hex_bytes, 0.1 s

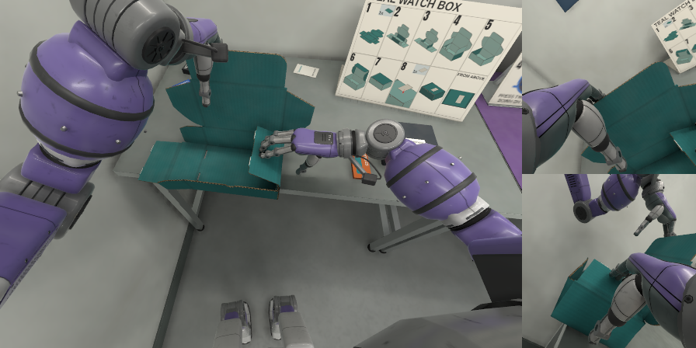R 53 451 293, -56 82 7, -81 -57 11, 96, tips 15 -12 123, 21 104 125, 4 106 125, -13 107 121. L -93 270 379, 3 97 24, -12 24 -96, 96, tips 11 12 123, 21 -106 124, 4 -108 125, -13 -107 121. Base. Head -6 60. Camera 1388, 0 87 50, 100 0 0

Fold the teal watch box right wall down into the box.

7FB7F98118257FB7FC00080080080080080080080080080080080080080280D7FC800800800000800800800800800800800800800800800800800800800800800
